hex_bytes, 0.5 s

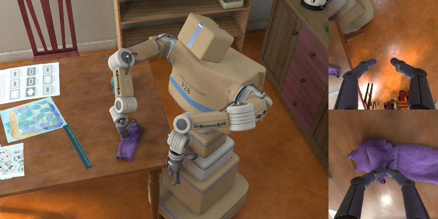R -175 1444 1241, 5 94 35, -11 35 -93, 0, tips 0 -6 147, 0 10 148. L 47 1329 900, -7 100 -3, 24 -1 -97, 30, tips 0 24 146, 0 -23 147. Base. Camera 2265, 1 72 70, 100 -1 0

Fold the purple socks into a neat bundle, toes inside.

7C367C6BC57F7C2748FFD800800800800800800800800800800800800C23800800800800800800800800800
